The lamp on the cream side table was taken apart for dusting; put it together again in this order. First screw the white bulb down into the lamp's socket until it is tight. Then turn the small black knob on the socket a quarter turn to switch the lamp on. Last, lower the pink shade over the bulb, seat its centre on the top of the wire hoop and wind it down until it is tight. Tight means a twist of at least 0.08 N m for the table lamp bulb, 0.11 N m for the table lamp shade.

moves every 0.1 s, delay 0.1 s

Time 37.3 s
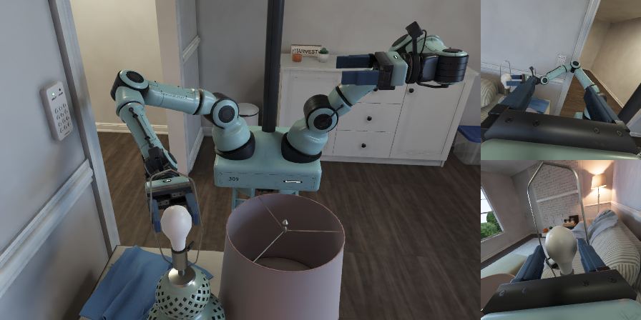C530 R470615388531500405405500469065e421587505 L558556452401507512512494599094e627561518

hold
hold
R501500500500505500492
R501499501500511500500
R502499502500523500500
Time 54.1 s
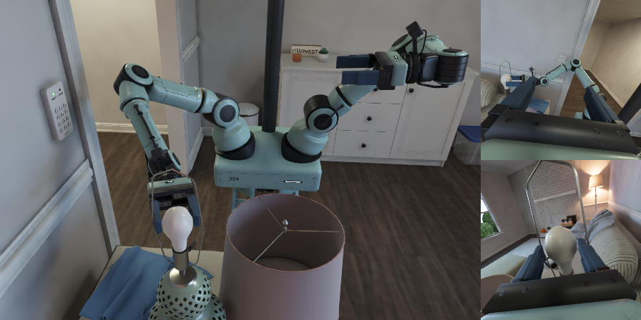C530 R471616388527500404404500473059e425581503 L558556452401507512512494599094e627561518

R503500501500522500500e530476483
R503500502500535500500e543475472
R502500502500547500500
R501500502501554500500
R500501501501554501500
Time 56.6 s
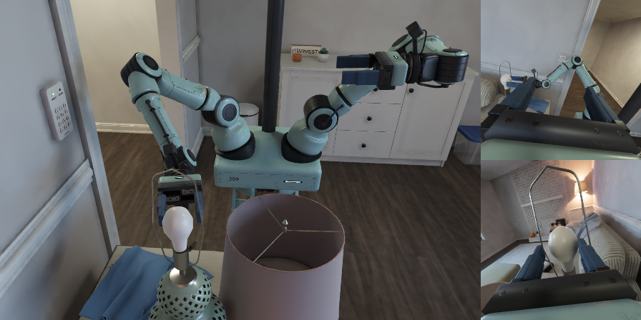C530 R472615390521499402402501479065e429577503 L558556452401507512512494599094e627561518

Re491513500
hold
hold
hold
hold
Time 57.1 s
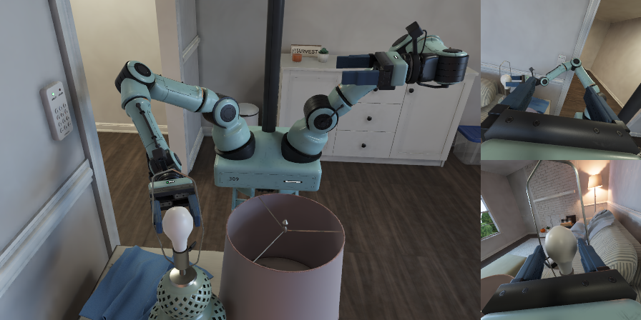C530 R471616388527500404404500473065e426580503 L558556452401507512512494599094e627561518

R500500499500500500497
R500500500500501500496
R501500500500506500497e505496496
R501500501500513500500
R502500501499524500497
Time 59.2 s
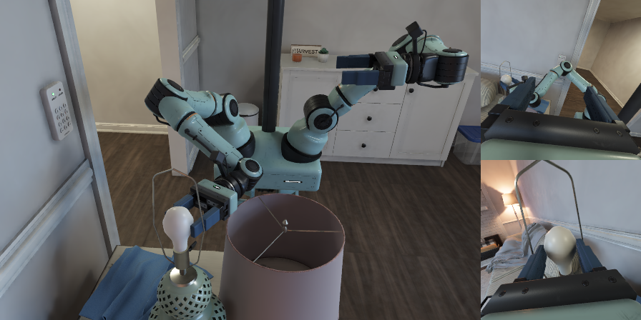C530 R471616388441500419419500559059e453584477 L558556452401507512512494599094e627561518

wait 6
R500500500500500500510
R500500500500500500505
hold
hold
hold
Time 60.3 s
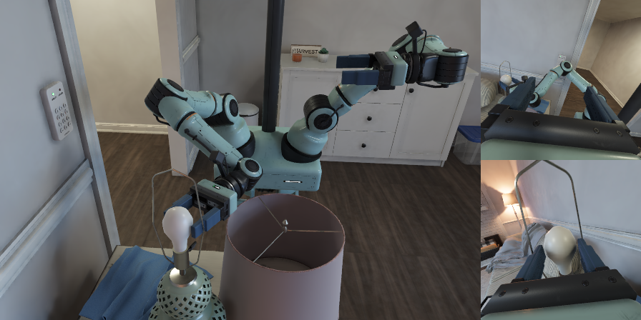C530 R471616388441500419419500559064e453584477 L558556452401507512512494599094e627561518

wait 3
R502500502
R503500504500499500500
R505500507500495500500
R505500509500491500500
R502500505500487500500
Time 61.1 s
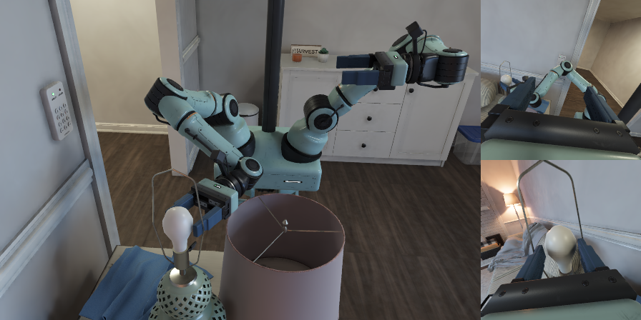C530 R472616389443500418418500557064e453583477 L558556452401507512512494599094e627561518

R498500499500486500500
R496500494500488500500
R496500492
R497500494
hold
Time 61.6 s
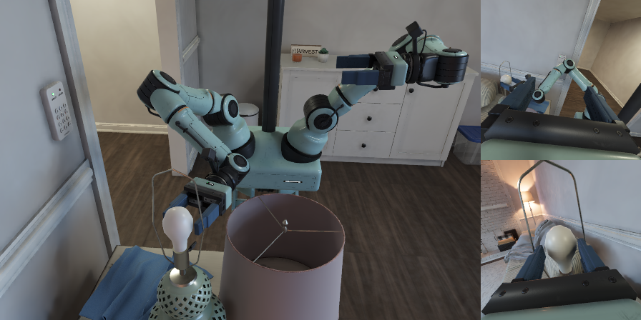C530 R471616388456500410410500544064e447580482 L558556452401507512512494599094e627561518

hold
hold
hold
R500500500500500500497
hold
R500500500500500500497
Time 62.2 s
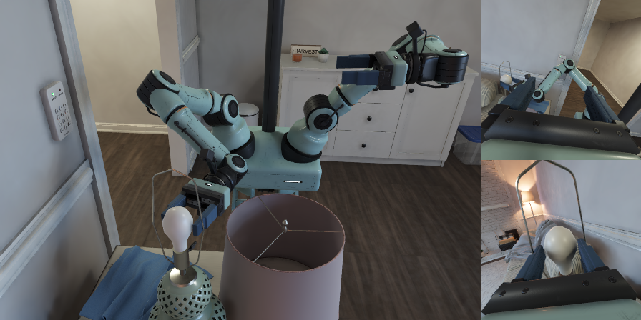C530 R471616387456500410410500544061e447580483 L558556452401507512512494599094e627561518

hold
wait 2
R501501500500502500500
R501501500500506500500
R501502500500510500500
R501502500500513500500
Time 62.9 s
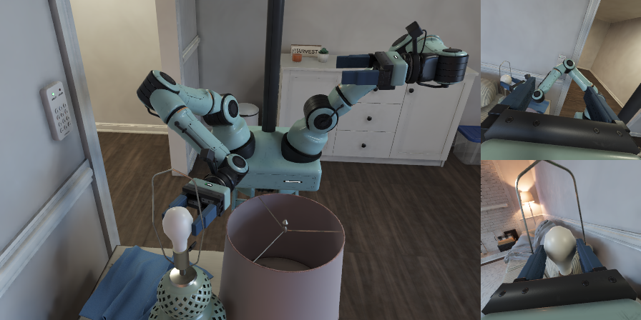C530 R471616388454499411411500546059e448581481 L558556452401507512512494599094e627561518

R501502500501512500500
hold
hold
hold
hold
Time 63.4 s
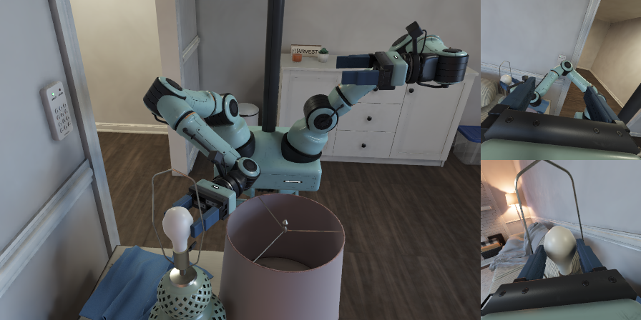C530 R471616388443500418418500557059e452583478 L558556452401507512512494599094e627561518

R501501500500500499504
hold
R500501500
R500500500500500500500
hold
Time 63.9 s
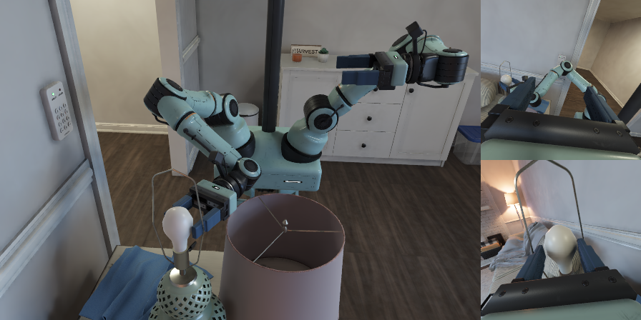C530 R471617388443500418418500557063e452584477 L558556452401507512512494599094e627561518

hold
R501499502500500500503
R502498504500499500500
R504498507500496500500
R505498508500492500500
R503499505500489500500
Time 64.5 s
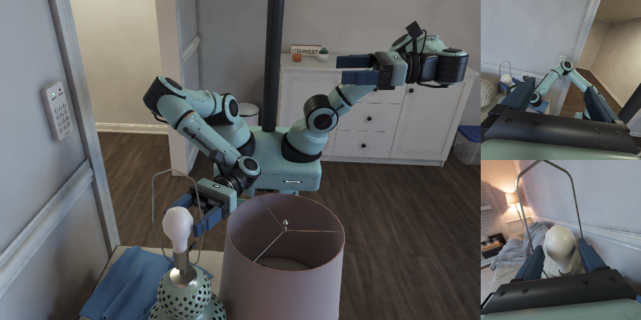C530 R472616389446500416416500554066e451582479 L558556452401507512512494599094e627561518

R499501499500488500500
R496500494500490500500
R495501492
hold
hold
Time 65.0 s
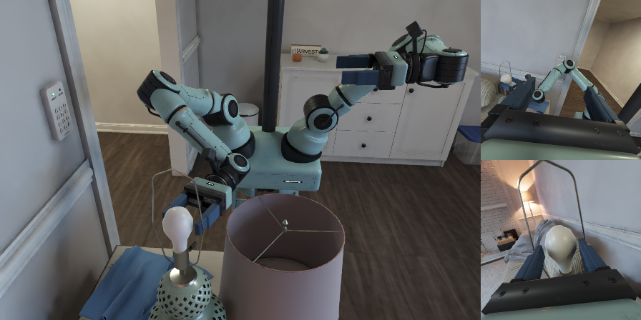C530 R472616388456500410410500544066e447580482 L558556452401507512512494599094e627561518

hold
hold
R500500499500499500497
R500500499500500500496
R500501500500504500500
R500501500500509500497
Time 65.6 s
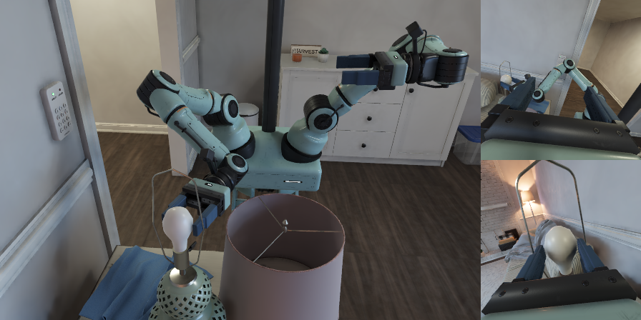C530 R471616387456500410410500544062e447580482 L558556452401507512512494599094e627561518

R501502500500512500500
R501501500500513500497
R501501500500510500500
hold
hold
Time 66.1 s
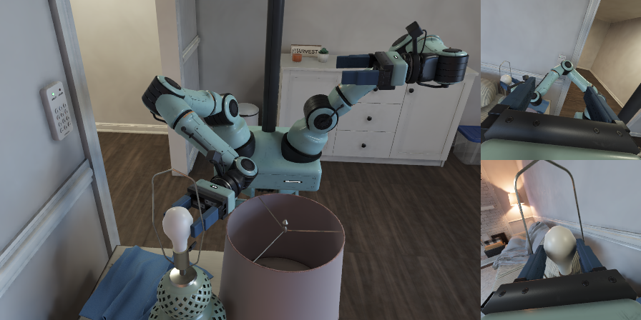C530 R471616387444500417417500556059e452583478 L558556452401507512512494599094e627561518

hold
hold
R501501500500500500505
hold
hold
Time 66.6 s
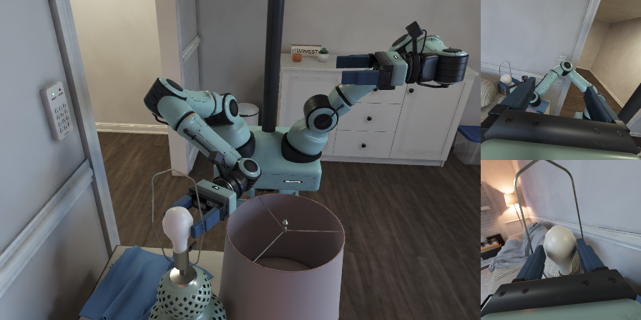C530 R471616387443500418418500557063e452584477 L558556452401507512512494599094e627561518

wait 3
R502499502
R503498505500499500500
R504498507500496500500
R505499509500492500500
R501500505500489500500
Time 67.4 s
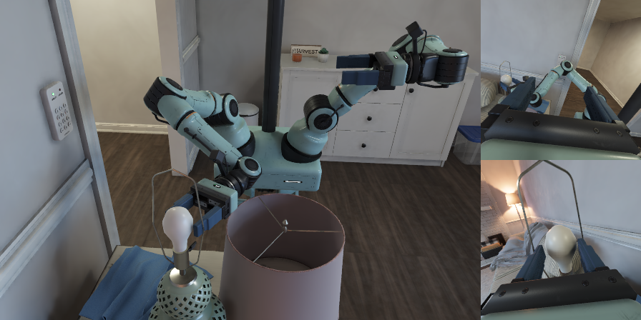C530 R472616389445500416416500555064e451582478 L558556452401507512512494599094e627561518

R498501500500487500500
R496500494500489500500
R496500492
hold
hold
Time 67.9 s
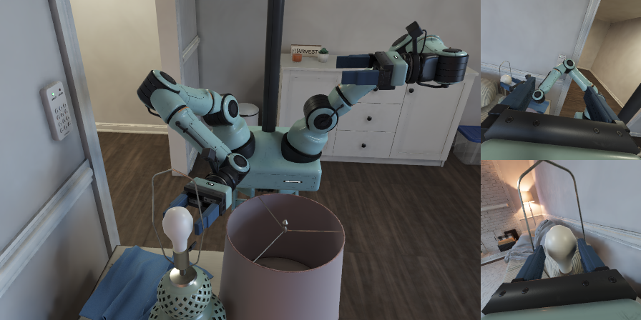C530 R472616388456500410410500544064e447580482 L558556452401507512512494599094e627561518

hold
hold
R499500500500500500497
R500500499500500500496
hold
R500500499500500500497
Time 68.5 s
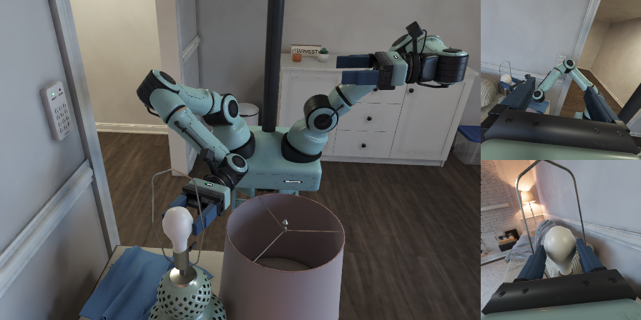C530 R471616388456500410410500544060e447580483 L558556452401507512512494599094e627561518

hold
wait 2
R501501500500504500500
R501502500500508500500
R501502500500512500500
R501502500501513500500
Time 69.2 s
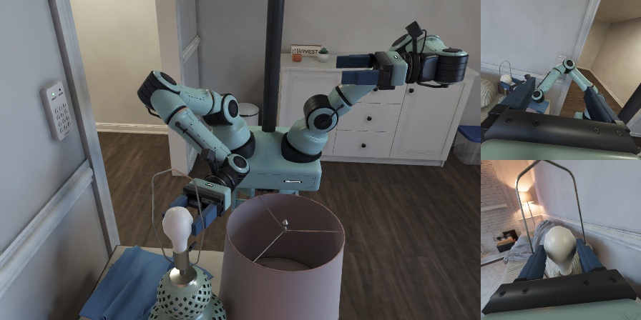C530 R471616388452499412412500548059e449581480 L558556452401507512512494599094e627561518

R501502500501510500500
hold
hold
hold
hold
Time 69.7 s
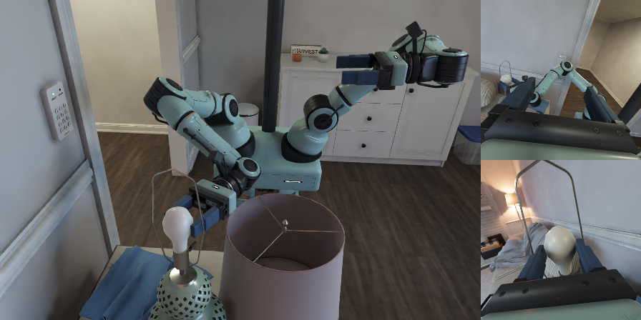C530 R471616388443500418418500557059e452583477 L558556452401507512512494599094e627561518

R501502500501500500505
hold
R500501500500500500500
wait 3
R501499502
R502499504500499500500
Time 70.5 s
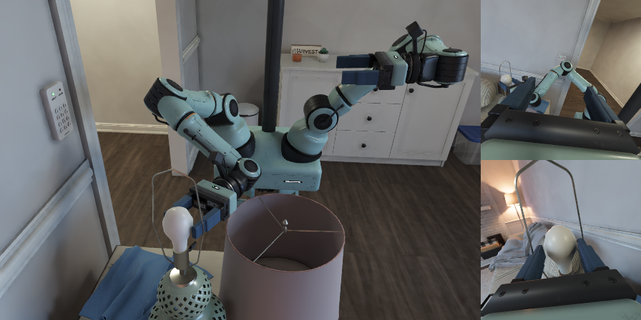C530 R471617388443500418418500557064e452584477 L558556452401507512512494599094e627561518

R504498507500496500500
R504498508500492500500
R502499505500489500500
R498500499500488500500
R496500494500490500500
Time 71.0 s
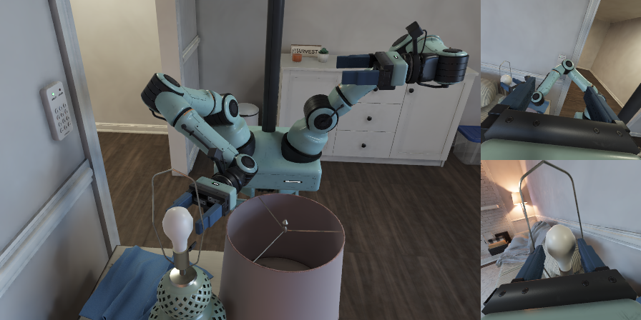C530 R472616390451500413413500549064e449581481 L558556452401507512512494599094e627561518

R496501492
R497500494
hold
R499500499500499500500
hold
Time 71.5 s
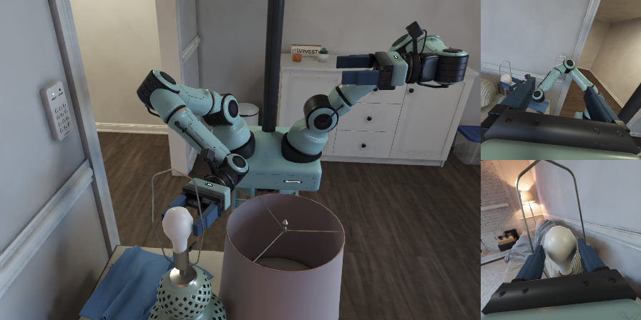C530 R471616388456500410410500544064e447580482 L558556452401507512512494599094e627561518

R500500500
hold
R501500500500500500497
R501500500500500500496
hold
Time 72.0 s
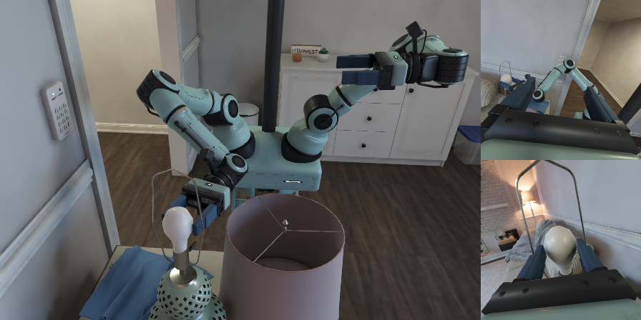C530 R471616388456500410410500544060e447580483 L558556452401507512512494599094e627561518

R501501500500504500497
R501502500500508500500
R501502500500512500500
R501502500500513500500
R501502500501510500500
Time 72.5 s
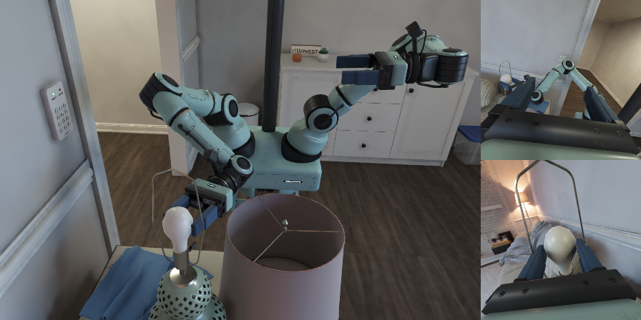C530 R471616388448499415415500552059e450582479 L558556452401507512512494599094e627561518

hold
hold
hold
hold
R501502500500500500505
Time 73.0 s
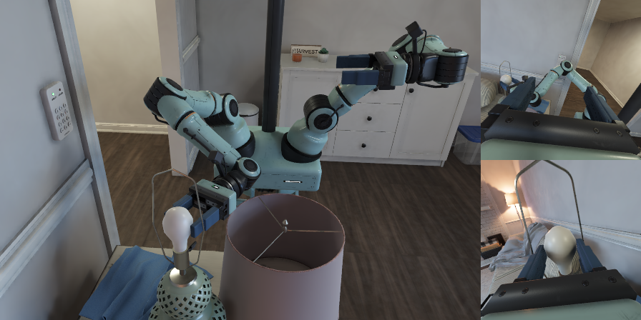C530 R471616388443500418418500557059e452583478 L558556452401507512512494599094e627561518

hold
hold
R500500500
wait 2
R501499502
R502498504500498500500
R504498508500494500500
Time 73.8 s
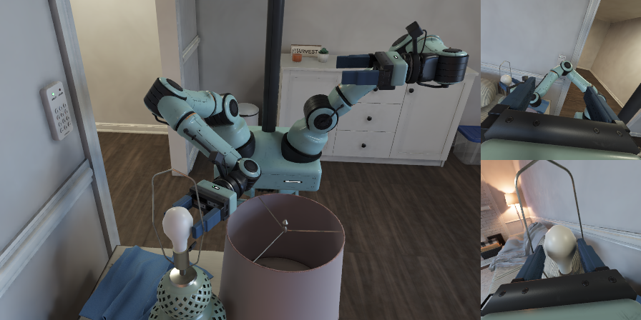C530 R472616388443500418418500557064e452583478 L558556452401507512512494599094e627561518

R505498511500488500500
R502499512500476500500
R499499511500465500500
R495499508500456500500
R494500505500452500500
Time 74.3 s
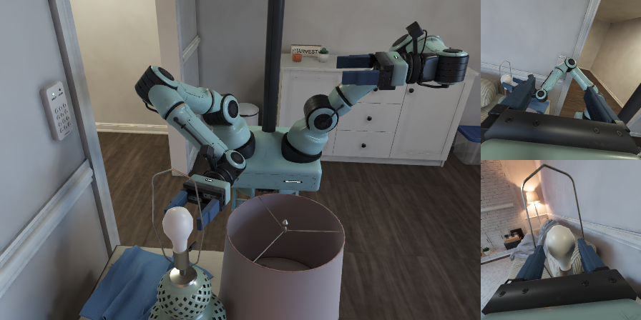C530 R472615391472499404404501528064e442576489 L558556452401507512512494599094e627561518

R495502499501454500500
R497504494502459501500
R498504489502470501500
R499504488501481501500
R499503490501490501500
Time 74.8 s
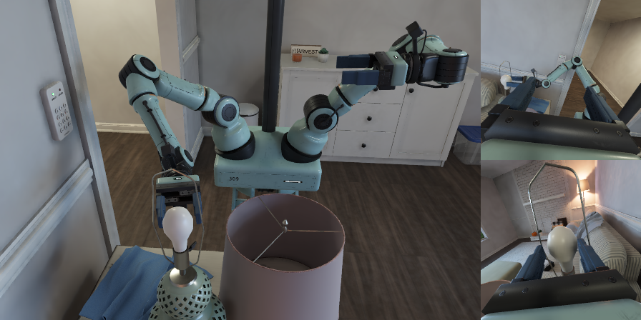C530 R471616390519499402402501481064e430575502 L558556452401507512512494599094e627561518

hold
hold
hold
hold
R500500500500500500497
R500500500500500500496
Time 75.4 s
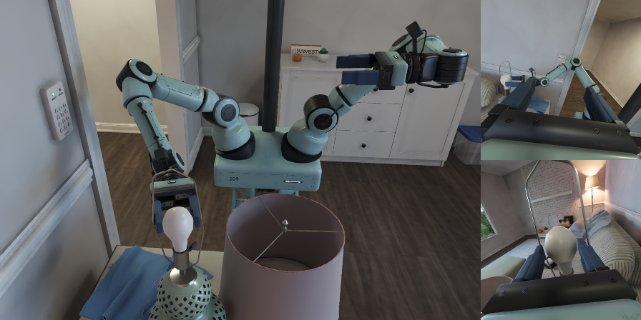C530 R471616388525500403403500475064e428578502 L558556452401507512512494599094e627561518

R501500501500500500497
hold
R502500501500503500500
R501500500500508500500
R501500500500512500500
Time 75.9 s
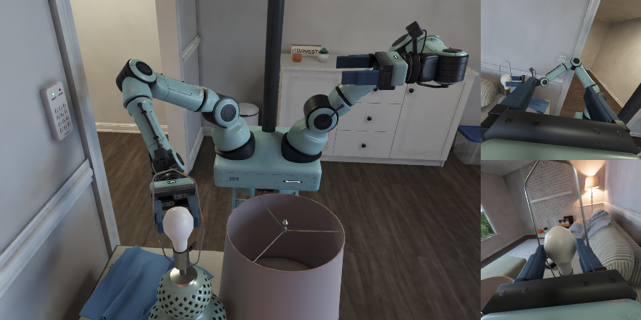C530 R471616388523500403403500477059e428578502 L558556452401507512512494599094e627561518

R502501500500514500500
R502500500500514500500
R501501501500514500500
hold
hold
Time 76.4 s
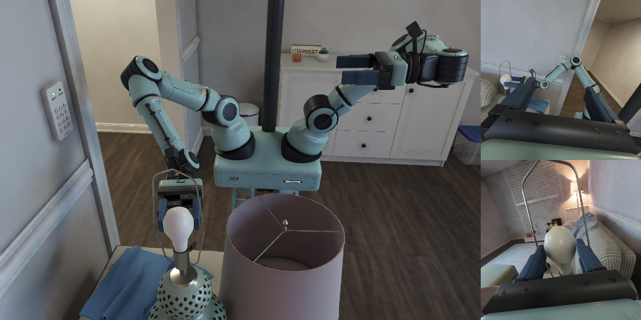C530 R471616388506500400400500494059e434575498 L558556452401507512512494599094e627561518

hold
hold
hold
R501500500500505500500
R501501500500510500500
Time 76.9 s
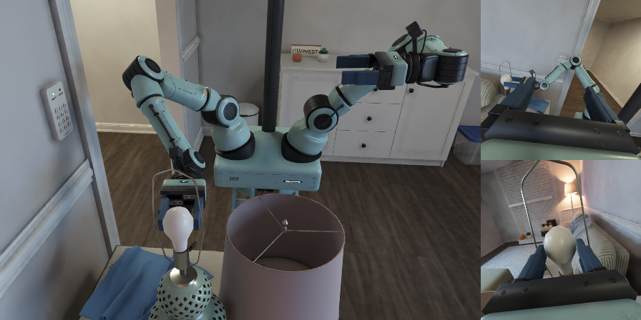C530 R471616388502500400400500498059e434575497 L558556452401507512512494599094e627561518

R501501501500513500500
R502501501501515500500
R501501501501515500500
R501501500501516500500
R501501500500516500500
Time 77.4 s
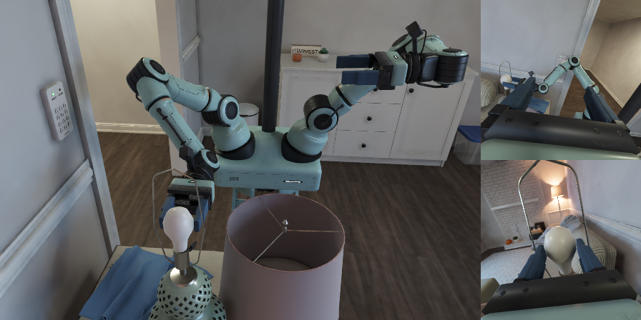C530 R471616388483500401401500517059e439575492 L558556452401507512512494599094e627561518

R501501500500515500500
R501501500500511500500
hold
hold
hold
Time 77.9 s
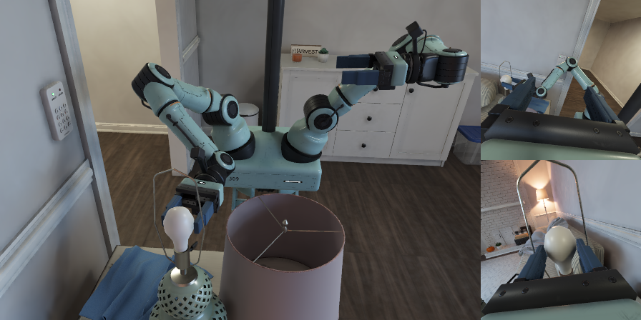C530 R472616388470500405405500530059e443577487 L558556452401507512512494599094e627561518

hold
R500500500500500500500
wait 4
R500500499500502500500
R499500498500505500500
R499500498500507500500
R499500498500507500500
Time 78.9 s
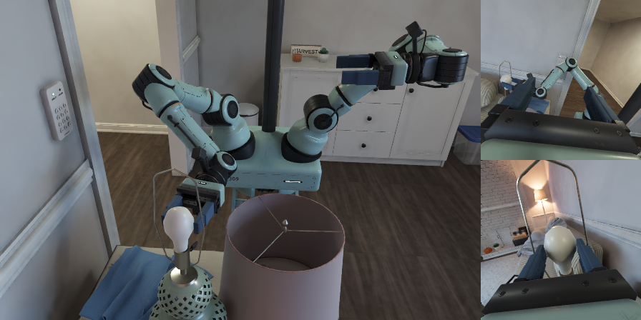C530 R471616388467500406406500533059e444578486 L558556452401507512512494599094e627561518

R499500499
hold
hold
hold
R499500500500501500505
